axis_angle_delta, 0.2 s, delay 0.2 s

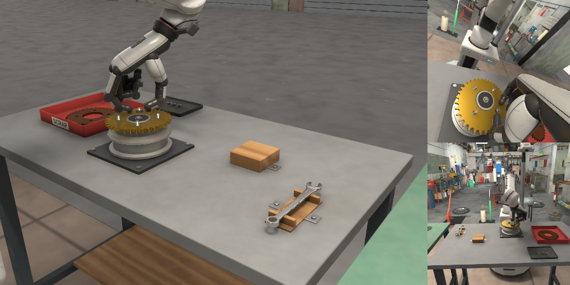R 592 49 79, 0 -1 -100, -87 49 0, 11, tips 24 44 155, 25 91 156, 9 62 103, -14 60 89, -30 56 81. Base. Camera 18 -751 409, 66 64 -39, 69 -73 -1

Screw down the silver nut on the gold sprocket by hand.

position: 0.6 0.3 3.2; rotation: 0.00 -0.05 1.00 9.8; gripper: 0.7; thumb: 0.1 0.5 -0.2; index: 0.0 -0.3 -0.1; middle: 0.0 0.0 -0.2; ring: 0.0 -0.1 0.0; little: 0.0 0.0 0.0
base: 0.0 0.0 0.0
